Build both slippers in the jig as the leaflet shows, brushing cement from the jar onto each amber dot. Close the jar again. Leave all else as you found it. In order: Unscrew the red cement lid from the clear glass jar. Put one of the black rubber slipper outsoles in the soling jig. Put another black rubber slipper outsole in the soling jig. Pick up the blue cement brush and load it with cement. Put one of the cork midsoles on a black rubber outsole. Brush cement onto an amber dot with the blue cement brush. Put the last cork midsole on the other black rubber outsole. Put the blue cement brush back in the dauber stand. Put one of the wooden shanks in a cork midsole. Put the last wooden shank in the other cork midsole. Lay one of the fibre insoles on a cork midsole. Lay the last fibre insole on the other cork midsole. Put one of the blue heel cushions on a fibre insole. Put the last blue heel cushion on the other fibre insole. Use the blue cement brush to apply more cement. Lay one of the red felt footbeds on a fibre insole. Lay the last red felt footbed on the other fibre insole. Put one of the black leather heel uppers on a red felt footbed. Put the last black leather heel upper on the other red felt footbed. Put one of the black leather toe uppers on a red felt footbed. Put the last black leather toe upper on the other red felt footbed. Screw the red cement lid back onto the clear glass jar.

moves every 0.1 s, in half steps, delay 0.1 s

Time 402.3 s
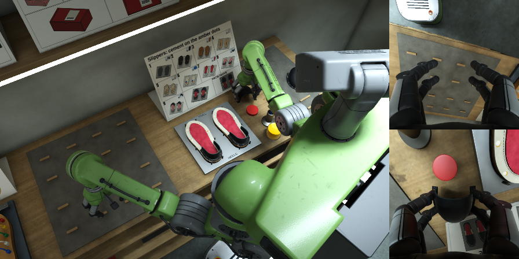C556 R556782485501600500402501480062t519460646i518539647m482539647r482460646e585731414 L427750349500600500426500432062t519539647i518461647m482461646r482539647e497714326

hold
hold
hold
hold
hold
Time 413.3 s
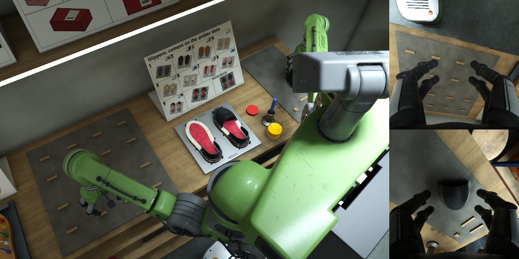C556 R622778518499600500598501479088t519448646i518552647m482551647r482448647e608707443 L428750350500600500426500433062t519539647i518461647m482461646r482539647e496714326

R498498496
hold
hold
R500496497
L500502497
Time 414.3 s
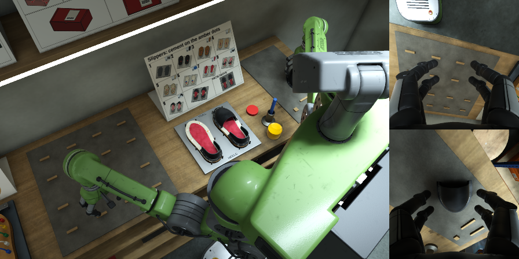C556 R622782518500600500598500480088t519448646i518552647m482551647r482448647e608709443 L428750350500600500426500433062t519539647i518461647m482461646r482539647e495715326

R501532498
R500526497
R500518497
R500510497
hold
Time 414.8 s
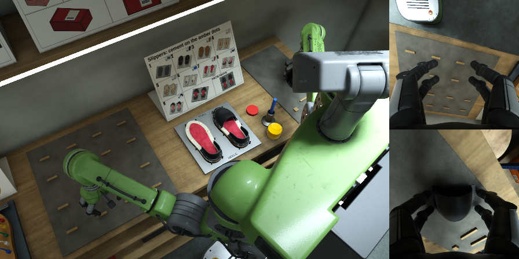C556 R623789518500600500598500481088t519448646i518552647m482551647r482448647e608712443 L428750350500600500426500433062t519539647i518461647m482461646r482539647e495715326

hold
R500498497t499501500
Rt499505500i500496500m500496500r500505500
hold
Rt500504500m500496500r500505500
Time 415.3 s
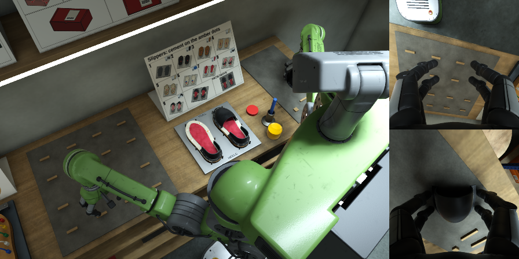C556 R623789518501600500598500481084t518450646i518550647m482550647r482450647e608712443 L428750350500600500426500433062t519539647i518461647m482461646r482539647e495715326

Rt500502500i500496500m500495500r500505500
Rt500502500i500496500r500505500
Ri500496500m500495500r500505500
Rt500503500i500496500m500495500r500505500
Ri500495500m500495500r500505500
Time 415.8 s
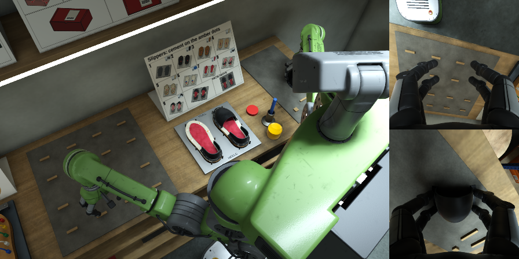C556 R623789518501600500598500481074t518455646i518544647m482543647r482458647e608712443 L428750350500600500426500433062t519539647i518461647m482461646r482539647e495715326

Rt500504500m500495500r500505500
Rt500505500i500495500m500495500r500505500
Rt500505500i500495500m500500499r500499500
Rt500505500i500500499m500501500r500499500
Rt500503500i500496499m500495499r500505499
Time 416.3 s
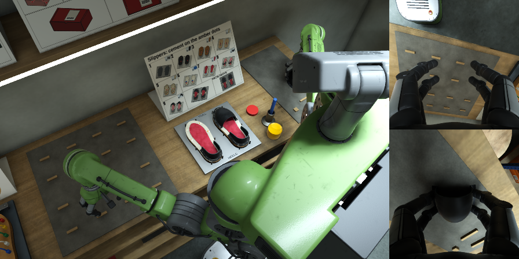C556 R623789518500600500598500481065t518459647i518541647m482541646r482459647e608712443 L428750350500600500426500433062t519539647i518461647m482461646r482539647e495715326

Rt500508499i500487498m500486498r500515498
Rt500513498i500478496m500478496r500522496
Rt500515497i500477496m500478496r500521496
R500492497t500514498
R500482497500498500500
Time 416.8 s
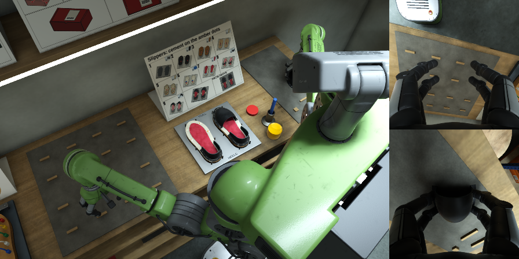C556 R623789518500600500598500481062t518461646i518539646m482539646r482461646e608712443 L428750350500600500426500433062t519539647i518461647m482461646r482539647e495715326

R495458493500494500500
R485432487500486500500
R467418474500470500500
R445422460500450500500
R432436450499438502500
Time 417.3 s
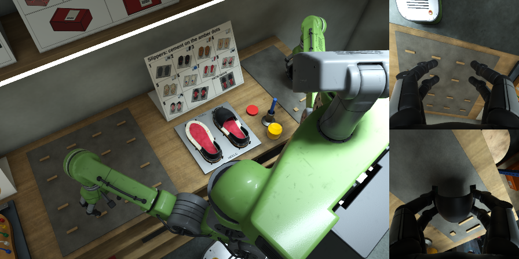C556 R616773514501600501600499503062t518461646i518539646m482539646r482461646e604708436 L428750350500600500426500433062t519539647i518461647m482461646r482539647e495715326

R428448449497432500500
R428460449497432500500
R425468449497430500500
R428476449497430500500
R428478449497432500500
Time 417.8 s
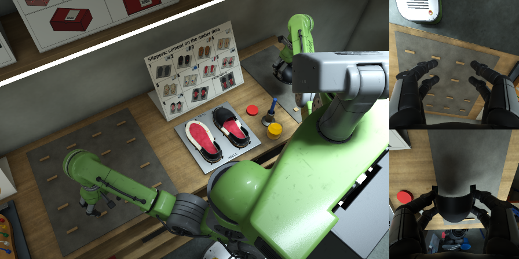C556 R597763501501600502579498561062t518461646i518539646m482539646r482461646e596708423 L427750350500600500426500433062t519539647i518461647m482461646r482539647e495715326

R428482449497432500500
R428484449497432500500
R428486449499432502500
R428488449499430502500
R427490447497430500500
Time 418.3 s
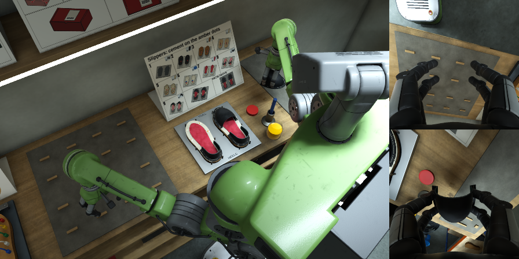C556 R578759488500600502529498596062t518461646i518539646m482539646r482461646e591713412 L427750349500600500426500433062t519539647i518461647m482461646r482539647e495715326

R428494449497432500500
R428496449497432500500
R428496449497432500500
R428498449497432500500
R428500449497430500500
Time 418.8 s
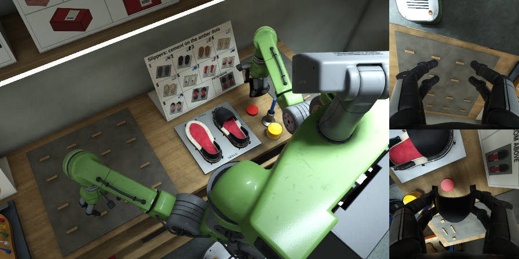C556 R559758475500600501468499595062t518461646i518539646m482539646r482461646e587717405 L427750349500600500426500433062t519539647i518461647m482461646r482539647e495715326

R428500449499432502500
R428502449499432502500
R430502450499432502500
R431504451497432500500
R430508450497432500500
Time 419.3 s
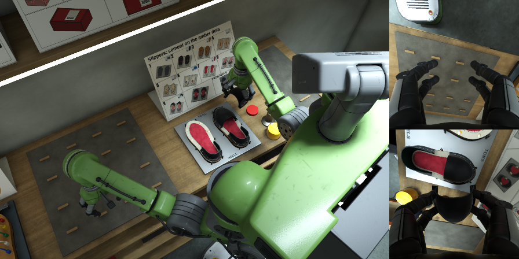C556 R540758461500600501419500558062t518461646i518539646m482539646r482461646e583719401 L427750349500600500426500433062t519539647i518461647m482461646r482539647e495715326

R428510451500434500500
R428512451502434501500
R430514450499432502500
R431518448499432502500
R431520451499434502500
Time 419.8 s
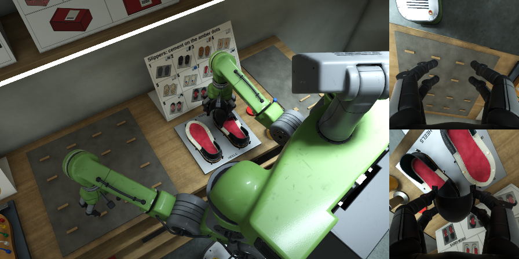C556 R521762448500600500400500500062t518461646i518539646m482539646r482461646e576723400 L427750349500600500426500433062t519539647i518461647m482461646r482539647e495715326

R431530451499434502500
R431542451499434502500
R445552460502446501500e475526495
R466556476502466501500
R486548488500484503500
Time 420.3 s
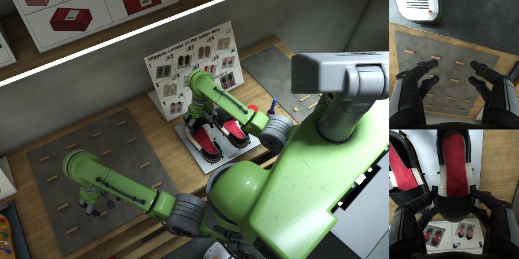C556 R505774438501600500413501451062t518461646i518539646m482539646r482461646e569729399 L427750349500600500426500433062t519539647i518461647m482461646r482539647e495715326

R498530496
R504516501
R504508501
hold
hold
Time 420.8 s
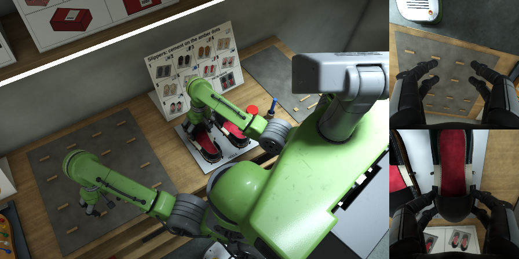C556 R504779437500600500414500449062t518461646i518539646m482539646r482461646e569732398 L427750349500600500426500433062t519539647i518461647m482461646r482539647e495715326

hold
hold
hold
R504500501
hold
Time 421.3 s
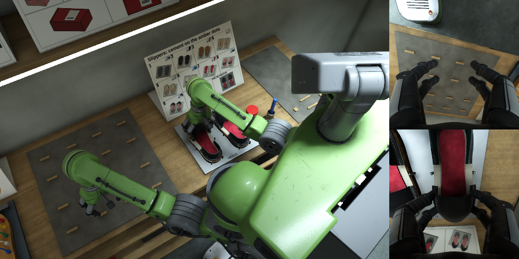C556 R504779438500600500414500449062t518461646i518539646m482539646r482461646e569732398 L427750349500600500426500433062t519539647i518461647m482461646r482539647e495715326

R504500501
hold
R503498500
hold
R503500500
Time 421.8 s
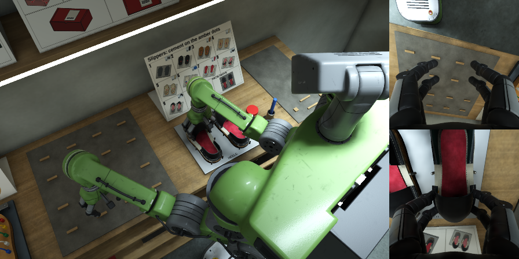C556 R505779438500600500414500449062t518461646i518539646m482539646r482461646e570732398 L427750349500600500426500433062t519539647i518461647m482461646r482539647e495715326

R500504503498500499500
R499508504
R499510502
R500508500
R503506500
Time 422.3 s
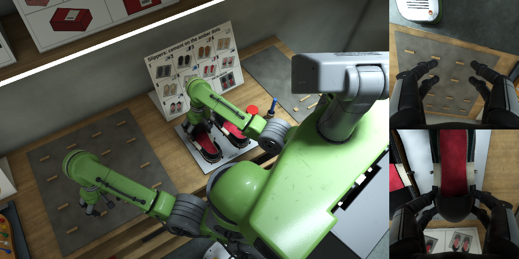C556 R504781438500600500414500449062t518461646i518539646m482539646r482461646e569732399 L427750349500600500426500433062t519539647i518461647m482461646r482539647e495715326

R504504498
R503504500
R501504498i500479497
R503506500
R503504500
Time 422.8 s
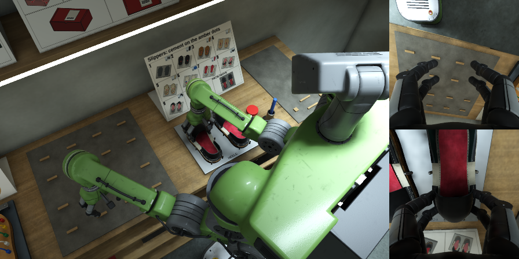C556 R504783438500600500414500449062t518461646i518539646m482539646r482461646e569733399 L427750349500600500426500433062t519539647i518461647m482461646r482539647e495715326

R503504500
R503504500
R503506500
R503508500
R503500500
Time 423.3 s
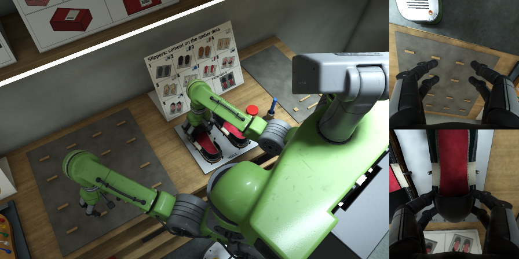C556 R504783438500600500414500449062t518461646i518539646m482539646r482461646e569734399 L427750349500600500426500433062t519539647i518461647m482461646r482539647e495715326

hold
hold
hold
hold
hold
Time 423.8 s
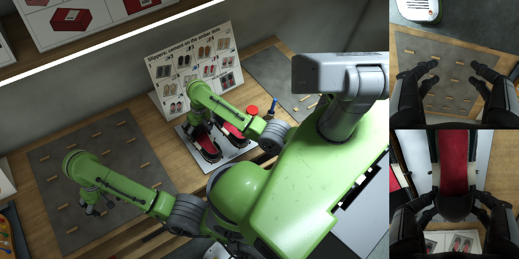C556 R504783438500600500414500449062t518461646i518539646m482539646r482461646e569733399 L427750349500600500426500433062t519539647i518461647m482461646r482539647e495715326

Rt500511498i500484498m500484498r500516498
Rt500504500i500495500m500495500r500505500
Rt500499500i500501500m500501500r500499500
Rt500499500i500501500m500501500r500499500
R501500498t500498500i500502500m500502500r500498500
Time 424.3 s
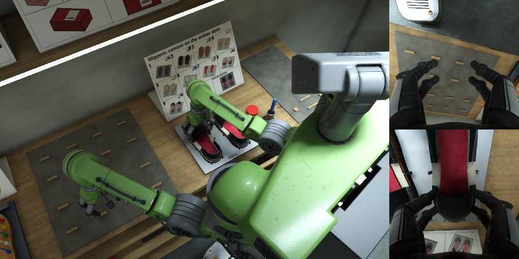C556 R504783438500600500414500449066t518459646i518541647m482541646r482460646e569733399 L427750349500600500426500433062t519539647i518461647m482461646r482539647e495715326

Rt500498500i500502500m500502500r500498500
Rt500494500i500505500m500505500r500494500
Rt500491500i500509500m500509500r500489500
Rr500491500
Rt500496500i500505500r500495500
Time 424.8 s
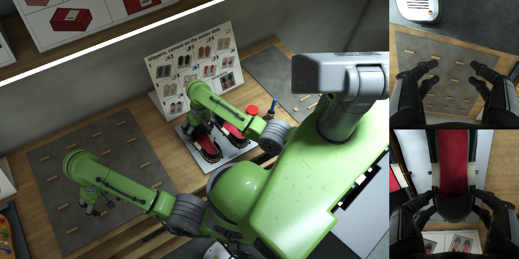C556 R504783438500600500414500449082t518451647i518549647m482548646r482451647e569733399 L427750349500600500426500433062t519539647i518461647m482461646r482539647e495715326

hold
hold
R503496500
R503490500
R503480500
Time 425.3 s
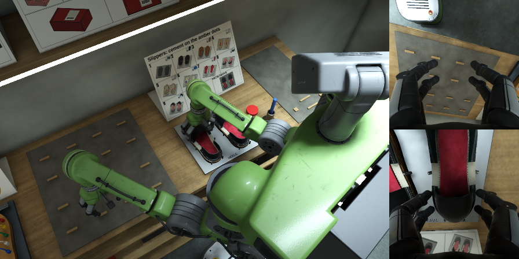C556 R504783438500600500414500449084t518450647i518550647m482550646r482449646e569733399 L427750349500600500426500433062t519539647i518461647m482461646r482539647e495715326

R503468500
R501458498
R499452502500490500500
R497452503500478500500
R494454510500460500500
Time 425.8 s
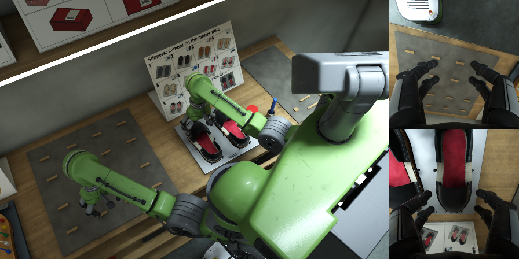C556 R504773439500600500416500445084t518450647i518550647m482550646r482449646e568729399 L427750349500600500426500433062t519539647i518461647m482461646r482539647e495715326

R491458513500444500500
R488460514500436500500e480468514
R487462512500436500500
R487464512500436500500
R488466514500434500500
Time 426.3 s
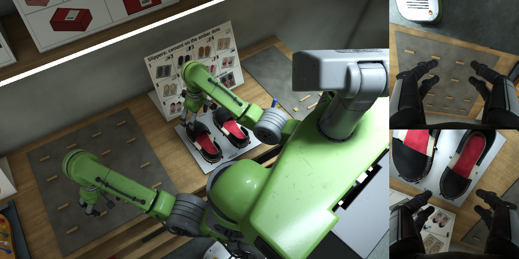C556 R500763442500600500455500411084t518450647i518550647m482550646r482449646e564722402 L427750349500600500426500433062t519539647i518461647m482461646r482539647e495714326

R487462515500434500500
R488466514500436500500
R488466514500436500500
R488466514502436501500
R488466514502436501500
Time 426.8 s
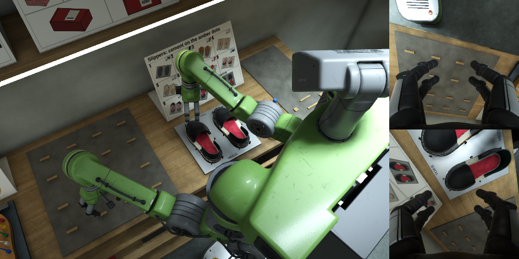C556 R496753446500600500520500402084t518450647i518550647m482550646r482449646e557717407 L427750349500600500426500433062t519539647i518461647m482461646r482539647e496714325

R488466514500436500500
R491468513500440500500
R492472512500446500500
R493476508502456501500
R496482505502468501500
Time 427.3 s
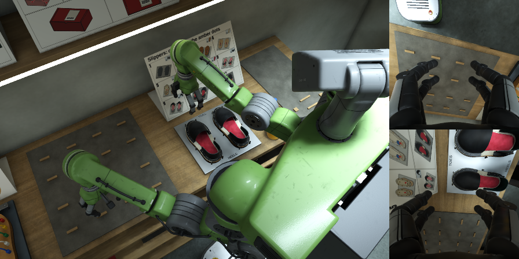C556 R493746449500600500566500425084t518450647i518550647m482550646r482449646e553711410 L427750349500600500426500433062t519539647i518461647m482461646r482539647e496714325

R500490503500484500500
R502496501
hold
hold
hold
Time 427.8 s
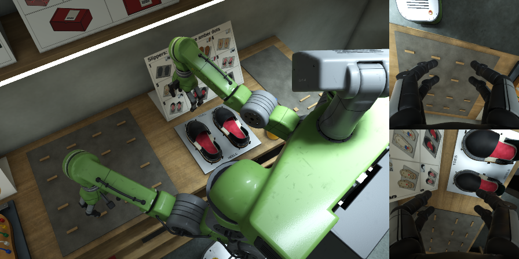C556 R492745450501600500571500430084t518450647i518550647m482550646r482449646e552710410 L427750349500600500426500433062t519539647i518461647m482461646r482539647e496714325

B495495496
B487486490
B477475483
R518494500500500503500 B469467478
B462460473
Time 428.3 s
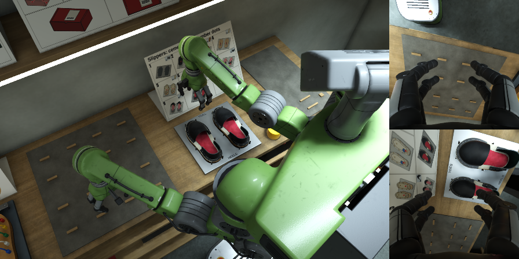C556 R509745453501600500568500426084t518450647i518550647m482550646r482449646e569710411 L439751355501600500423500436062t519539647i518461647m482461646r482539647e508714328

B458456469
B456454467
B457455468
B460458471
B465464475
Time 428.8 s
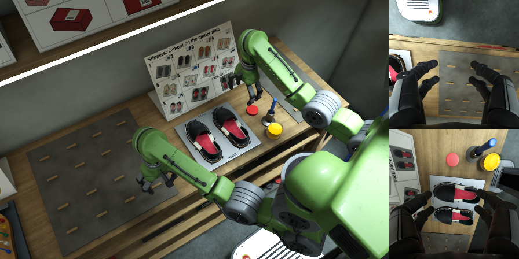C556 R557744458500600500559500419084t518450647i518550647m482550646r482449646e609710409 L476750369500600500416500445062t519539647i518461647m482461646r482539647e540714334

B472471479
B481480485
B490490492
hold
hold
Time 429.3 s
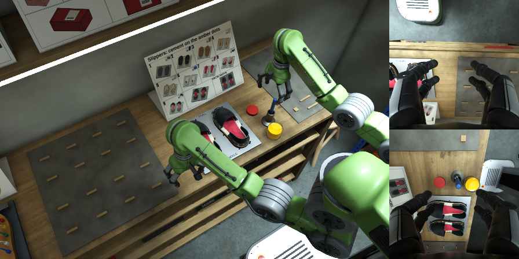C556 R576744458500600500555500417084t518450647i518550647m482550646r482449646e625710407 L491749372499600500414499449062t519539647i518461647m482461646r482539647e552714335

hold
hold
hold
hold
hold
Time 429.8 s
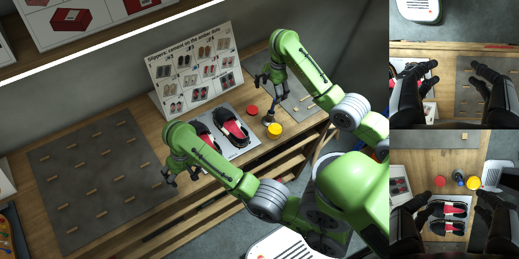C556 R574744458500600500555500417084t518450647i518550647m482550646r482449646e625710407 L490750372500600500414500449062t519539647i518461647m482461646r482539647e552714335

hold
hold
hold
R489512498t500506500i500496500m500495500r500504500
R474530499t500512500i500491500m500490500r500510500e482512506
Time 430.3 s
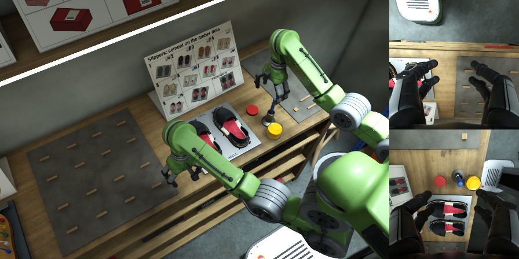C556 R573745458500600500555500417083t518451647i518550647m482550646r482450646e625710407 L490750372500600500414500449062t519539647i518461647m482461646r482539647e552714335

R459552504t500512500i500488500m500487500r500512500e472518511 Le499498502
R451570514500502500500t500499500i500499500m500498500r500502500e471520515 Le499496502
R461582527t500504499i500490499m500490499r500510499e475526520 Le499496502
R476584540t500503500i500496500m500497500r500504500e485530524 Le499496502
R498584548502502504500t500505500i500494500m500494500r500506500e496530526
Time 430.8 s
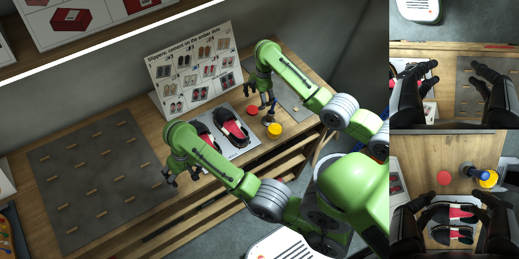C556 R563764463502600499554498416060t518461646i518538646m482537646r482463646e618715412 L490750372500600500414500449062t519539647i518461647m482461646r482539647e552714335

R514578551t500510499i500486498m500486498r500513498
R519564540t500501500i500500501m500501500r500500501
R514546523t500499500i500502500r500497500
R506530508i500507501
R504518501r500497500
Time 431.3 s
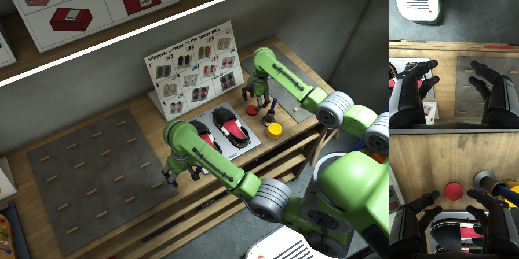C556 R565780472500600499554499416055t518464646i518536647m482536646r482464646e618720416 L490750373500600500414500449062t519539647i518461647m482461646r482539647e552714335

R501508498
hold
R503500500
hold
hold
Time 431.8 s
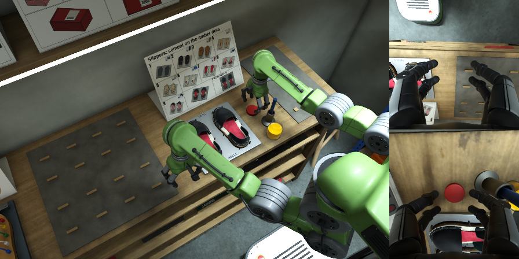C556 R565781472500600500554500416057t518464646i518537647m482537646r482463646e619721416 L490750372500600500414500449062t519539647i518461647m482461646r482539647e552714335

hold
R501506498t500502500i500497500m500498500r500503500
R503516497t500503500i500495499m500496500r500504500
R504526498t500508499i500489498m500489499r500511498
R504532498t500501500i500498500m500499500r500501500
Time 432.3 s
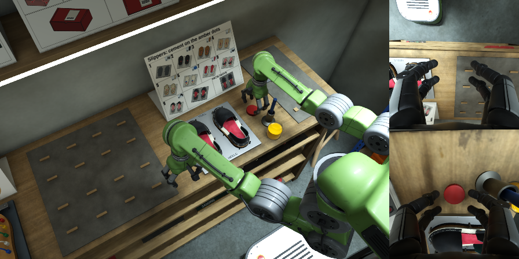C556 R565783472500600500554500416052t518466646i518534646m482535646r482466646e619721416 L490750372500600500414500449062t519539647i518461647m482461646r482539647e552714335

R504534498i500502501m500501501
R504530498
R501524498
R504518498i500501500
hold
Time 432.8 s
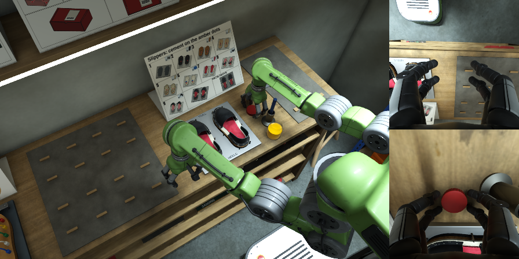C556 R565791472500600500554500416051t518466646i518534647m482534647r482466646e619723416 L490750372500600500414500449062t519539647i518461647m482461646r482539647e552714335

hold
Rt500502500i500497500m500497500r500503500 Lt500503500i500498500m500497500r500502500
Rt500505500i500495500m500495500r500505500 Lt500505500i500496500m500495500r500504500
hold
Rt500504500i500495500m500495500r500505500 Lr500503500
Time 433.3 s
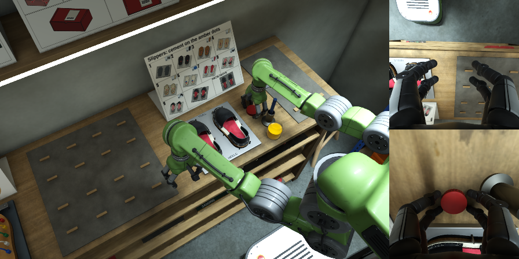C556 R565792472500600500554500416046t518469646i518531647m482532647r482469646e619724416 L490750372500600500414500449067t519542647i518458647m482458646r482541647e552714335

Rt500504500i500495500m500494500r500505500 Lm500499500
Rt500504500i500495500r500505500
Rt500504500i500495500m500494500r500505500
Rt501500500i500498500m500498500r500501500
Rt500509497i500484495m500484495r500515495
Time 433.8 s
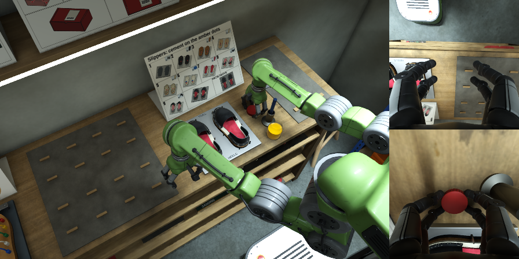C556 R565792472500600500554500416038t518474647i518527647m482529647r482473647e619724416 L490750372500600500414500449070t519543647i518457647m482457646r482543647e552714335

Rt500519493i500471488m500470488r500529488
Rt500526489i500462482m500462482r500538482 L504500501499502502500
R501490498i500465484m500464484 L511506509493508508500
R501480496 L518514518488516514500
R496464486501498498500t499523491 L532524533482528521500
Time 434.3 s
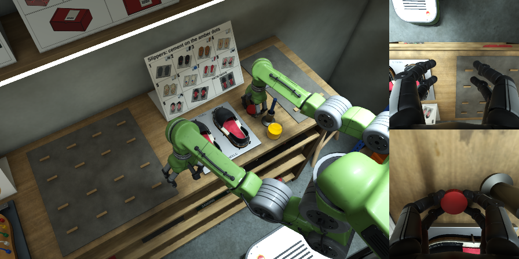C556 R565791472500600500554500416031t520477645i518524646m482526646r482475646e619724416 L491751374497600497412495453070t519544647i518457647m482457646r482543647e553715335

R491454471501494498500 L546532542474536528500
R482448445500488500500 L557534544474542530500
R478448421500482500500 L563530541477544530500
R488444410500476500500 L565528535478546529500
R504444409498472499500 L568526532479546527500
